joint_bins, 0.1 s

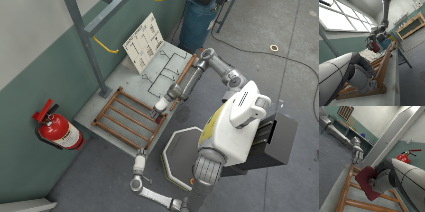R joints 41 51 -83 127 14 -22 37, 431 9 147, 11 38 -92, 24 88 40, 0, tips 21 61 126, 26 74 136, 5 69 135, -11 64 131. L joints -18 26 6 95 -78 72 86, 379 262 65, 24 -53 -82, -34 74 -58, 12, tips 16 -37 133, 25 -65 135, 6 -67 135, -11 -60 131. Torso joints 593. Base. Camera 287 440 1373, 12 -38 -92, -86 -50 9

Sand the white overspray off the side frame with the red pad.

125 123 135 124 126 128 130 1 128 128 128 128 128 128 128 128 128 128 129 128 128 128 128 128 128 128 128 0 128 128 128 128 128 128 128 128 128 128 128 128 128 128 128 128
